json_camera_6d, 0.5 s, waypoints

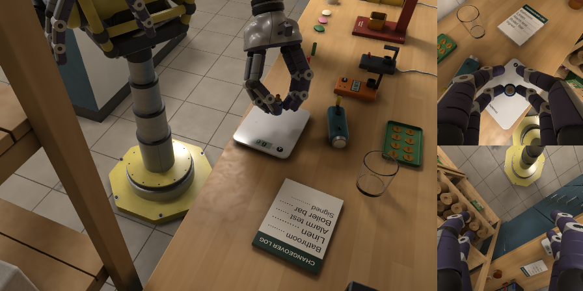R -292 -274 908, 1 69 72, 85 -39 36, 202, tips 29 -117 235, 29 116 235, -29 116 235, -29 -116 235. L 168 -113 976, 16 97 19, -96 19 -19, 27, tips 29 26 235, 29 -26 234, -29 -28 235, -29 28 235. Camera 733, -1 -70 -72
{"right": {"position": [-0.292, -0.274, 0.908], "rotation": [-0.533, -0.605, 0.592, 0.846, -0.390, 0.363], "gripper": 0.202, "thumb": [0.029, -0.117, 0.235], "index": [0.029, 0.116, 0.235], "middle": [-0.029, 0.116, 0.235], "ring": [-0.029, -0.116, 0.235]}, "left": {"position": [0.168, -0.113, 0.976], "rotation": [0.216, 0.149, -0.965, -0.963, 0.195, -0.186], "gripper": 0.027, "thumb": [0.029, 0.026, 0.235], "index": [0.029, -0.026, 0.234], "middle": [-0.029, -0.028, 0.235], "ring": [-0.029, 0.028, 0.235]}}

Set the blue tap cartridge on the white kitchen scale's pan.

{"right": {"position": [-0.292, -0.274, 0.908], "rotation": [-0.533, -0.605, 0.592, 0.846, -0.387, 0.367], "gripper": 0.202, "thumb": [0.029, -0.117, 0.235], "index": [0.029, 0.116, 0.235], "middle": [-0.029, 0.116, 0.235], "ring": [-0.029, -0.116, 0.235]}, "left": {"position": [0.176, -0.106, 1.002], "rotation": [0.221, 0.172, -0.960, -0.961, 0.205, -0.185], "gripper": 0.027, "thumb": [0.029, 0.026, 0.235], "index": [0.029, -0.026, 0.235], "middle": [-0.029, -0.016, 0.231], "ring": [-0.029, 0.017, 0.231]}}
